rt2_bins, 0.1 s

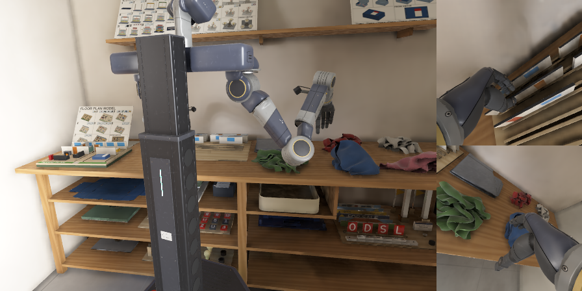R 352 -462 223, 0 0 -100, 100 0 0, 96, tips 15 -12 123, 21 106 124, 4 106 125, -13 107 122, -28 104 102. L 688 412 82, 0 0 -100, -98 -22 0, 14, tips 15 -32 125, 24 -62 126, 6 -61 125, -10 -40 66, -21 -39 60. Base. Camera -887 -550 477, 88 41 -26, 41 -91 -3

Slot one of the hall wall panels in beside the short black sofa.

0 128 128 128 128 128 128 0 128 128 128 128 128 128 128 128 128 128 128 128 128 128 128 128 128 123 128 128 128 219 128 128 128 128 128 128 128 128 128 128 128 128 128 128 128 128 128 128
